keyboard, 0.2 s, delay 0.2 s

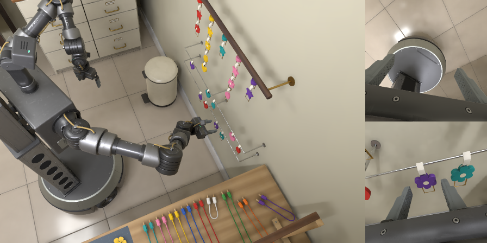R 219 1404 722, 81 47 35, 40 0 -92, 53. L -469 1340 955, 0 100 0, 93 0 -36, 110. Base. Camera 2085, 4 88 47, 100 -4 0

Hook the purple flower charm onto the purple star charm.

R> d6 f2 w2
